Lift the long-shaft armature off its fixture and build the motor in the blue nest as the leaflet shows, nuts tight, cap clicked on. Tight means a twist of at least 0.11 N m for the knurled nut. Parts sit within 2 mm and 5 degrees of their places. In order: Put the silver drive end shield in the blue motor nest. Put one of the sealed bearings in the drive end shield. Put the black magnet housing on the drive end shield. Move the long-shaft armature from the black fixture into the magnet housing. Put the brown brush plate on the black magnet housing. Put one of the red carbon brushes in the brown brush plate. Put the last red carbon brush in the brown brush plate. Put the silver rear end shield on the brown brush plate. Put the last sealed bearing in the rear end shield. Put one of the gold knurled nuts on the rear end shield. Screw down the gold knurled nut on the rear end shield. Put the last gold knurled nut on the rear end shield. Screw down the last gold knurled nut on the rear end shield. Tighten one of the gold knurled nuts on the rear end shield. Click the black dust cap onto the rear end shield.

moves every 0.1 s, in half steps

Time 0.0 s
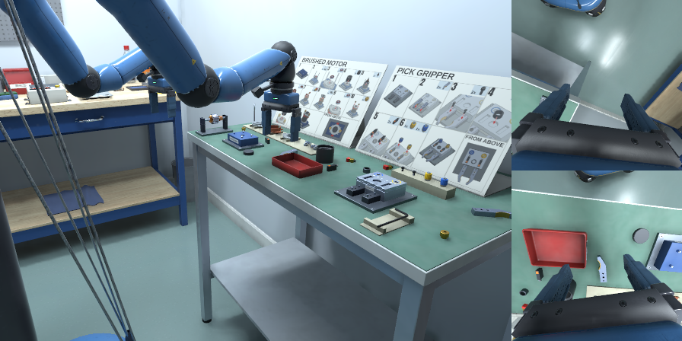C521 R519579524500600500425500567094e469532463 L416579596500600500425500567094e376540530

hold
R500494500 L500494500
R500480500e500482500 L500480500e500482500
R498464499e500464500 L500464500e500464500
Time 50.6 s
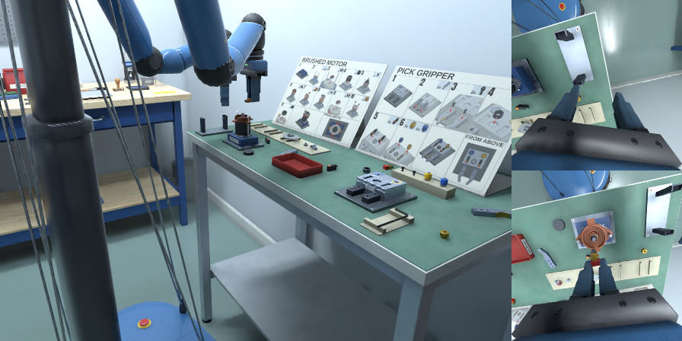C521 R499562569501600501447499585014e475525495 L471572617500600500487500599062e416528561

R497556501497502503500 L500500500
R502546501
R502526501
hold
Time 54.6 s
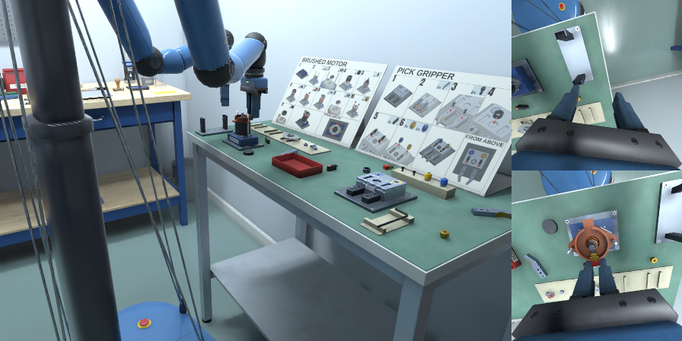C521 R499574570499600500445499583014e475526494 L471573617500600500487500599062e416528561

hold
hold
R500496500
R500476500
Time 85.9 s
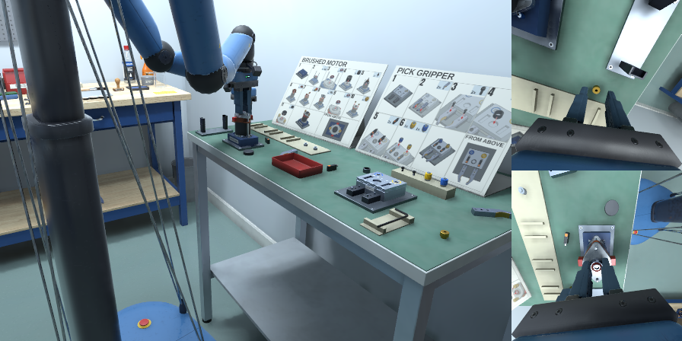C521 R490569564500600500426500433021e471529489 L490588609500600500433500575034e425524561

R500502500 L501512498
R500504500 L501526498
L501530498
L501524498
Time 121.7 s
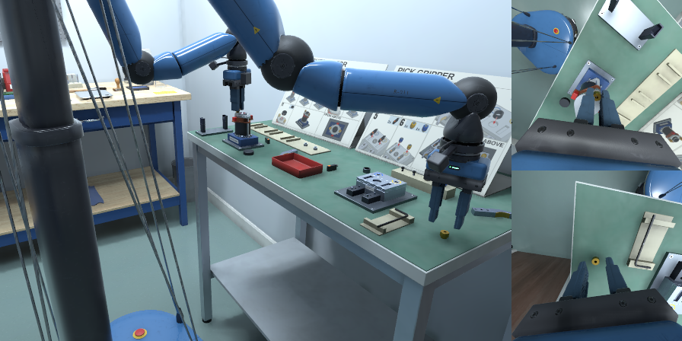C521 R592588412500600500421500561034e515517431 L486568571500600500564500577014e416530537

L500502500500616500500
L500502500500618500500
L500502500500618500500
L500502500500616500500
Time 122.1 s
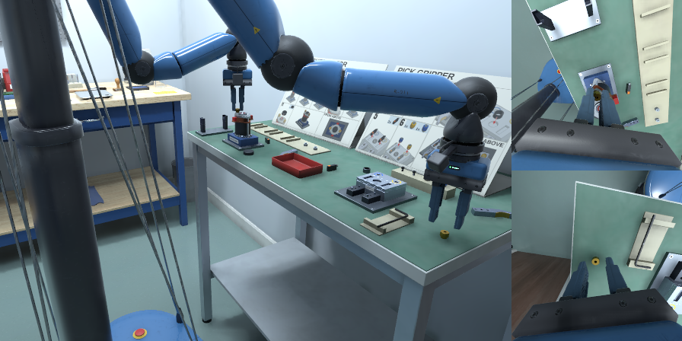C521 R592588412500600500421500561034e515517431 L486569571500600500600500497014e416530537

L500502500500616500500
L500502500500616500500
L500502500500608500514
L500502500500568500509
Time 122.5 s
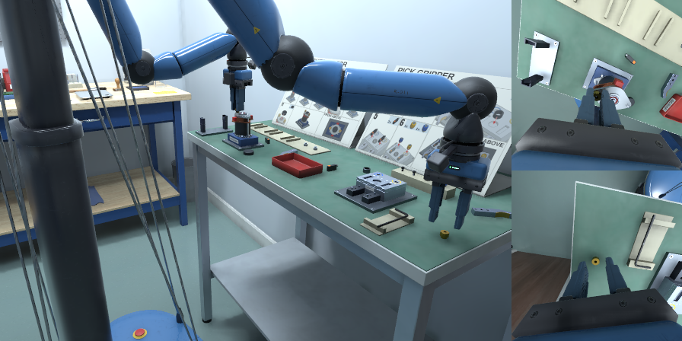C521 R592588412500600500421500561034e515517431 L486569571500600500566500425014e417530537

hold
hold
hold
hold
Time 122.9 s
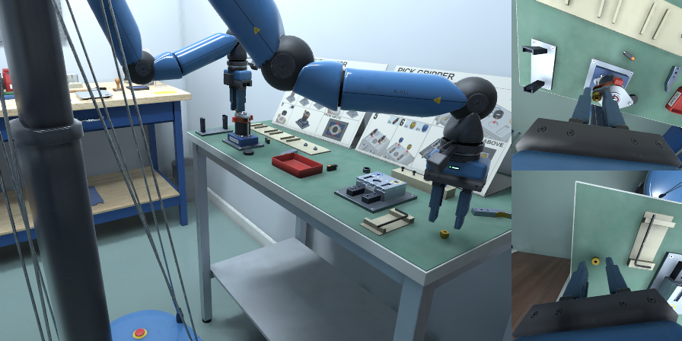C521 R592588412500600500421500561034e515517431 L486569571500600500563500422023e416530537

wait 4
L499498497
hold
hold
hold
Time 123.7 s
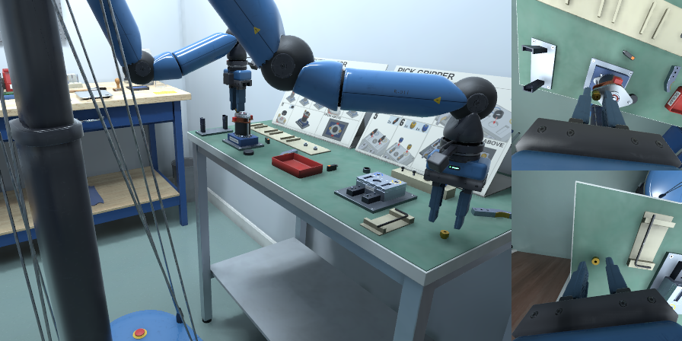C521 R592588412500600500421500561034e515517431 L486569571500600500563500423023e416531537

R502512501
R504526499
R504530499
R502526501
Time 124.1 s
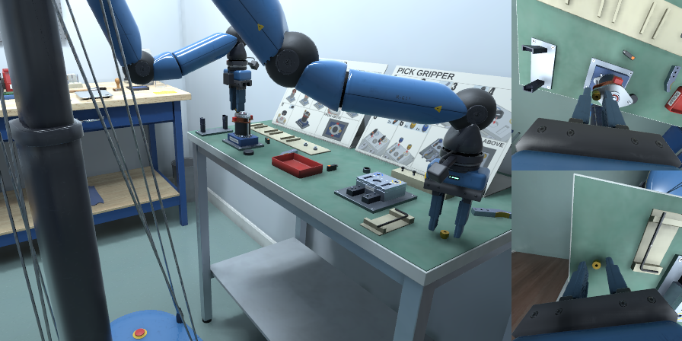C521 R593594412500600500421500561034e517516430 L486569571500600500563500423023e416531537

R500514500 L500500500
hold
hold
R498500499500500500475
hold
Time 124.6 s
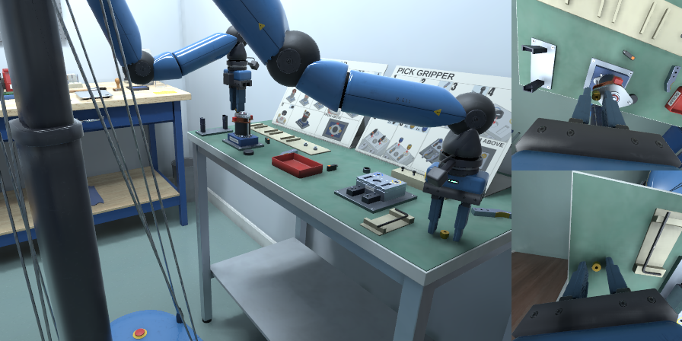C521 R593595412500600500421500561034e518515430 L486569571500600500563500423023e416531537

hold
hold
hold
hold
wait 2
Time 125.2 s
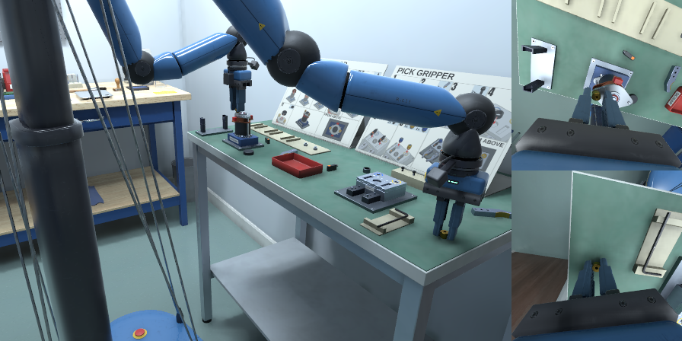C521 R593595412500600500421500561014e518515430 L486569571500600500563500423023e416531537

R500474500 L497476501504500495500
R499448504500498500500 L493454502505496491500
R484432522500488500500 L478462509503472491500
R468428544500474500500 L460484518500444494500
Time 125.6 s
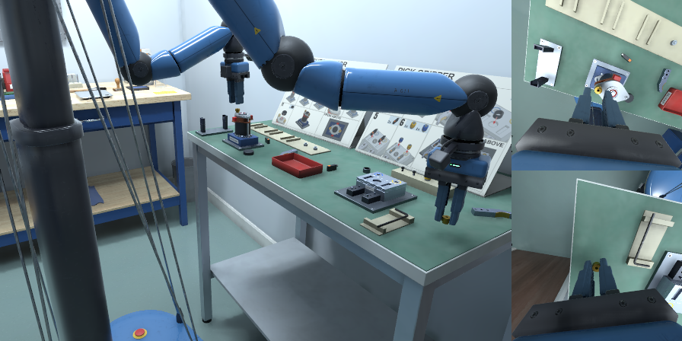C521 R592585414501600500419501558014e514518432 L484562571505600503570498429023e414531536

R452446566500458500500 L449500525497430497500
R442472584501444503500 L446512528496424499500
R438486591501440503500 L446516528496424501500
R438488589501440503500 L447516526495424503500
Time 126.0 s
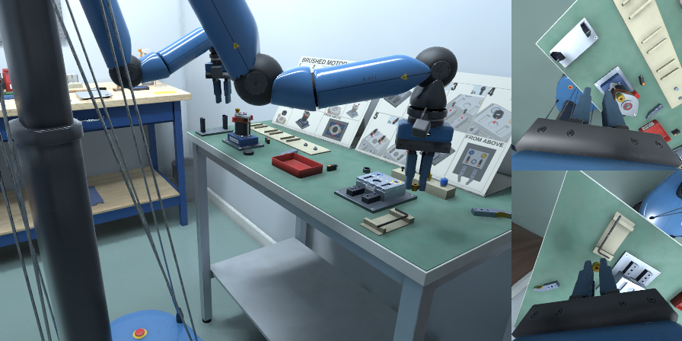C521 R580577431501600500403501524014e501527439 L472564577505600503597496478023e407533535

R438490589499440502500 L447516524495422503500
R438490591500440500500 L447516524497422503500
R438488591502440501500 L447516526497424503500
R438488589501442503500 L447516526497424503500
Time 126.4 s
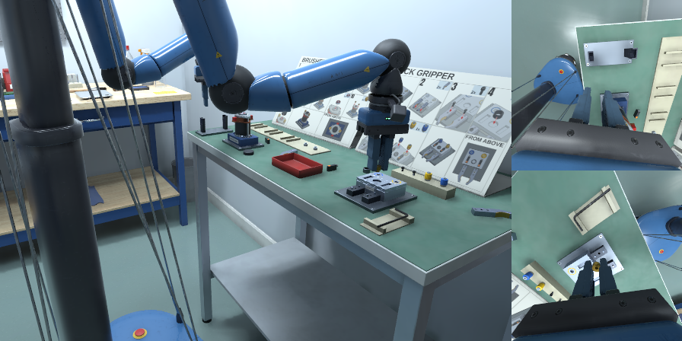C521 R568575448501600500401501484014e488532445 L462567582502600502595497530023e401534533

R438488589501442503500 L447516526497424503500
R438488591502440501500 L447516526497424501500
R439488591500440500500 L447514526499424502500
R438488589499442502500 L449514525499428502500
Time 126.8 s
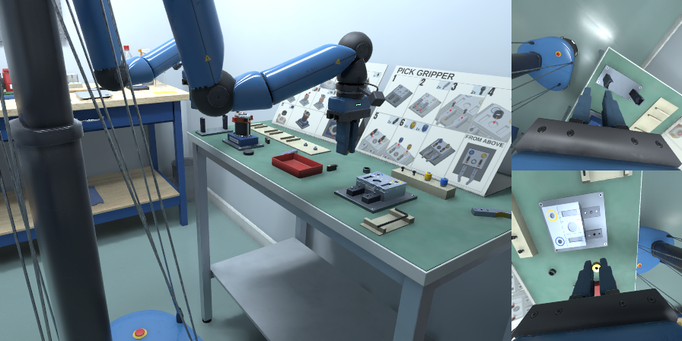C521 R553571470501600500421500438014e479534449 L448571589500600500556500583023e397535532

R438488589501442503500 L460510518500444500500
R438488589502440501500 L473506512500462500500
R438488589503440499500 L487504506502480501500
R438488589503442499500
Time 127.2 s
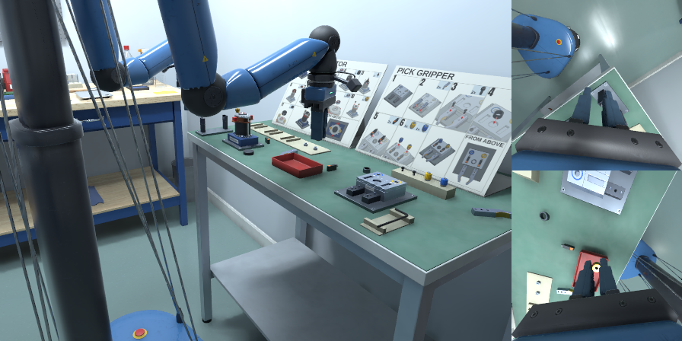C521 R540568490501600500456501410014e474534451 L442573592500600500528500596023e395535531

R440490589503442499500 L500500500500500500500
R439488591503440497500
R438488591503440497500
R438488591503440499500
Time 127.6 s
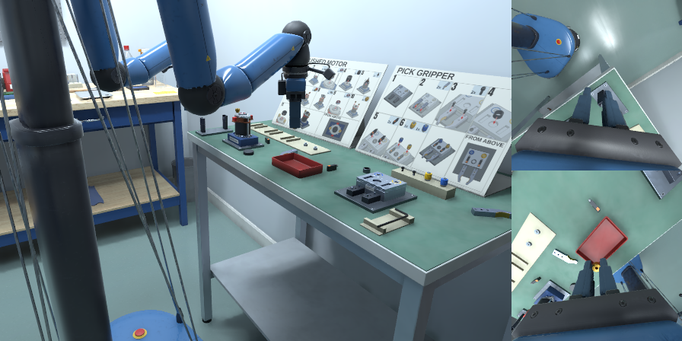C521 R526566510503600502500502400014e472534454 L442573592500600500528500596023e395535531

R438488591503440499500
R438486589503442499500
R438488589503442499500
R439488591500440500500
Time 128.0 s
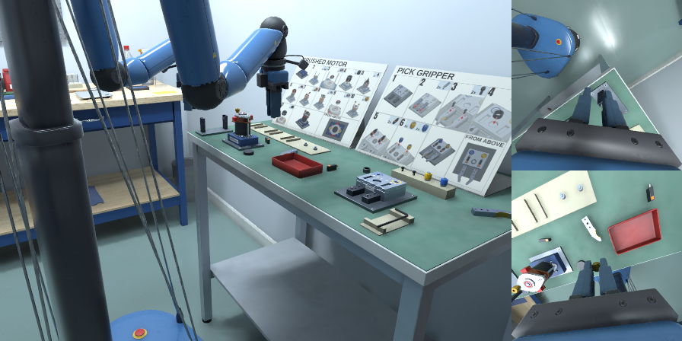C521 R513563530503600505543503410014e473533462 L442573592500600500528500596023e395535531

R439486591498440499500
R440488589497442501500
R441492586495442503500
R446498579492444504500
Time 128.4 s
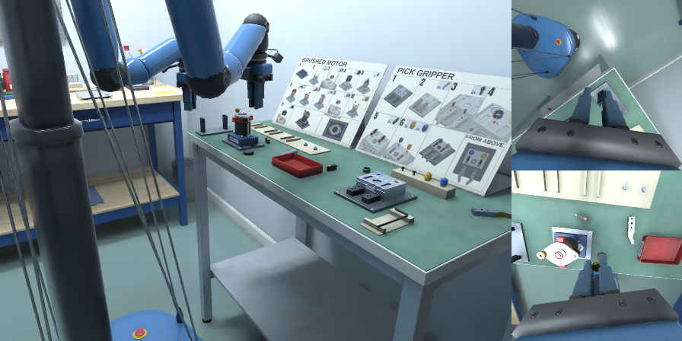C521 R500561549501600502579501438014e474528477 L442573592500600500528500596023e395535531

R463516553495464503500
R483530526
R496522507502498501500
R498506499
